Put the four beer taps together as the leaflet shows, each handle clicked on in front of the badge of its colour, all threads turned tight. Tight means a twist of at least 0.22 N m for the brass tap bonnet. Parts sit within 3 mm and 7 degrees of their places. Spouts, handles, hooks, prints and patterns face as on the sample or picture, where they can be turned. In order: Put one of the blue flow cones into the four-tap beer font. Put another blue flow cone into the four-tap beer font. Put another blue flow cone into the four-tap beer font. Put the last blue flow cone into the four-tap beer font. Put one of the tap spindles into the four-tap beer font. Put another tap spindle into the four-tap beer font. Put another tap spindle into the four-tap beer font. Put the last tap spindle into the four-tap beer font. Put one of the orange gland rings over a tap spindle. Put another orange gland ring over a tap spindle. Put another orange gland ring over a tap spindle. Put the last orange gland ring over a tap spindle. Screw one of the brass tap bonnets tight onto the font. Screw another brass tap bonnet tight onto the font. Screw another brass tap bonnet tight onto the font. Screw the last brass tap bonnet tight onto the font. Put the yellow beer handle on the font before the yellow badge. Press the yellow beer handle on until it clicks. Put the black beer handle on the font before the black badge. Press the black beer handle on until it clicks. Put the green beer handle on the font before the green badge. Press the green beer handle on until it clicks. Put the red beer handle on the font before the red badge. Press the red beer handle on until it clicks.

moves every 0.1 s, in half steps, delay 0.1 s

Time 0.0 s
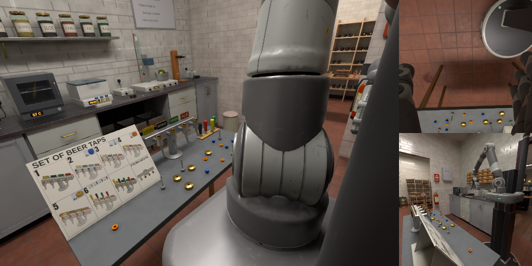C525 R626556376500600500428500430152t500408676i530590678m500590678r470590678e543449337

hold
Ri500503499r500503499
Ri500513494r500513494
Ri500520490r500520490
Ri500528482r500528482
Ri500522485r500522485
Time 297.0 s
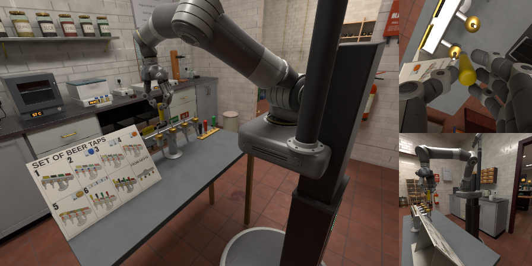C525 R450559461505600499598495482023t500478675i530516677m500525679r470516677e501486379

R479502491500500502500
R492502498
hold
hold
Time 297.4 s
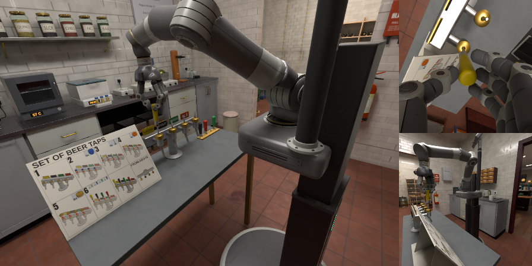C525 R445559459504600499598496482023t500478675i530516677m500525679r470516677e500488380

hold
R498500500498500496500
R496504502496500492500
R498512504498500492500
R500516502
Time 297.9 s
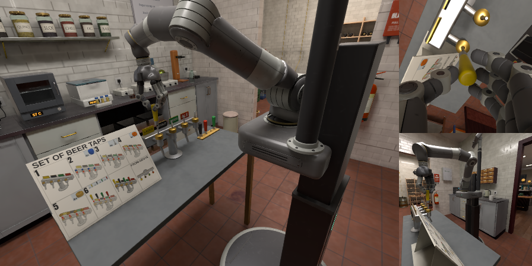C525 R445560460507600498598493482023t500478675i530516677m500525679r470516677e499489382

R502516498
R500514498
R500508500
hold
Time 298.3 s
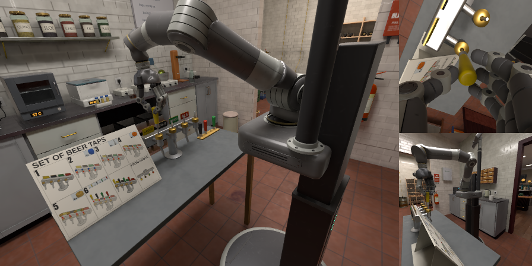C525 R445563460509600498598491482023t500478675i530516677m500525679r470516677e498491382

hold
hold
R500500500
Rm500492498
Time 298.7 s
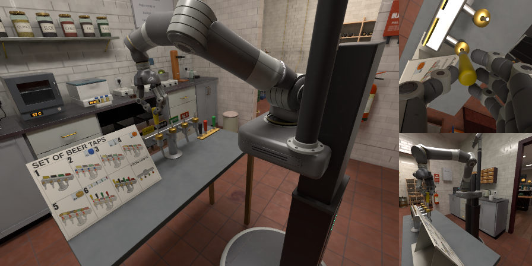C525 R445563460509600498598491482023t500478675i530516677m500525679r470516677e498491382

R500506500t500502499m500497499
R500512500t500499500i500501500m500501500r500501500
R502518500t500498500i500502500m500502500r500502500
R502524500500500502500t500497500i500504500m500503500r500504500
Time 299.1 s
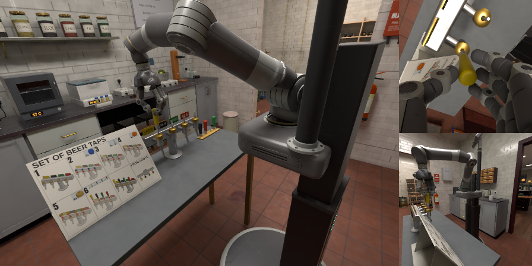C525 R445565460509600498598491482025t500478676i530516677m500525679r470516677e497491382

R502546500502500506500t500495500i500505500m500504500r500505500
R506570500503500512500t500488500i500514501m500510500r500514501e492536469
R506580498503500512500i500513501m500506499r500513501
R504578498502500508500i500511501
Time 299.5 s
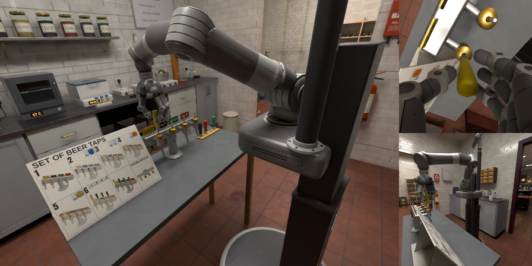C525 R445575460504600499598496482035t500472676i530522677m500530679r470523677e496496378

R502564500502500504500r500505500
R500548502
R500530500
R500520500
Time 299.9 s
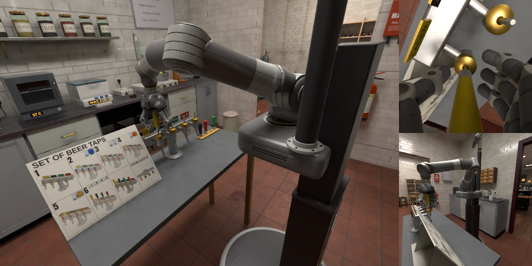C525 R445590460500600500598500483046t500465676i530533678m500534678r470533678e493504375

R502518500
R502518500
R500524498
R500530500
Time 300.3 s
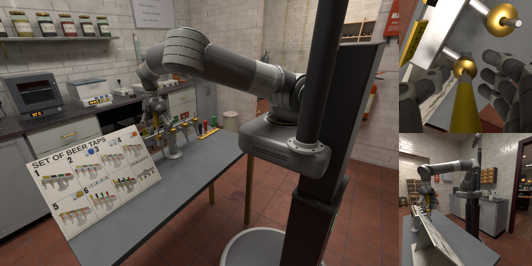C525 R446592460500600501598500482046t500464676i530533678m500534678r470533678e493505375

R500528500
hold
hold
hold
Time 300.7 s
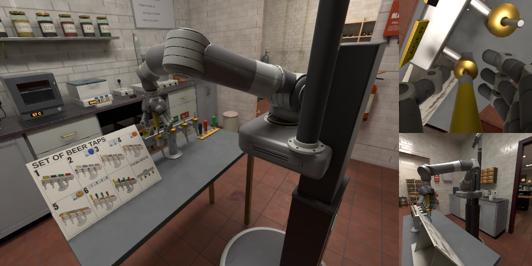C525 R445593460500600501598500482046t500464676i530533678m500534678r470533678e493506375

R502500500t500501500i500499500m500499500
R504468502t500504500i500498500m500498500r500498500
R505430512t500501500i500499500m500499500r500499500e513462511
R511402525t500504500i500498500m500498500r500498500e517448521
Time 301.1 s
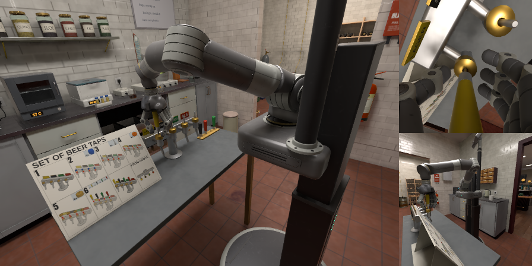C525 R446588460501600500598499482044t500466676i530532678m500533678r470533678e493504375

R519410547t500499500i500500501m500499500r500499500e510450539
R526432572i500500501
R533466588498502500500t500499500i500501500
R540496597500504500500
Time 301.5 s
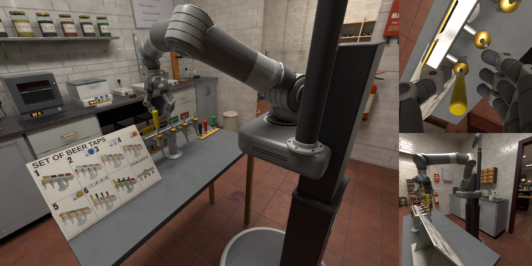C525 R450570472500600500598500482042t500466676i530532679m500532678r470531678e496493383

R544514599500512500500i500500499
R546518597500522500500
R548514595500526500500
R552508593500526500500
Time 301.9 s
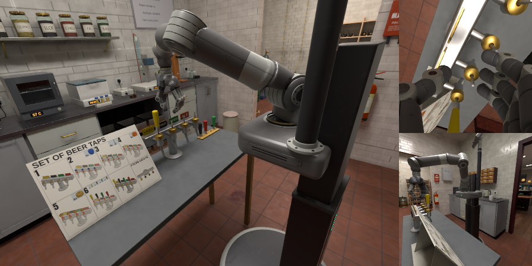C525 R460573494500600499596499470042t500466676i530532678m500532678r470531678e492493399

R556506594500528498500e487520575
R556506594500528498500e489524577
R557510592500528500500e495522580
R557516590500528500500e499524582
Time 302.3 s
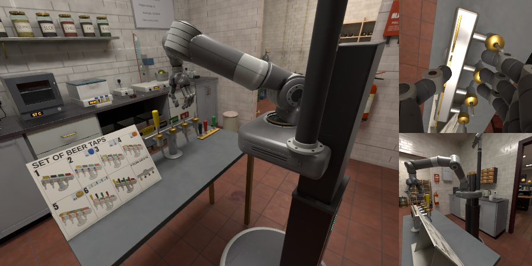C525 R473575515501600498587498451042t500466676i530531678m500532678r470531678e489497417

R555526589500526500500e499532582
R551536587500526498500
R547548583500528498500
R545558579502528500500
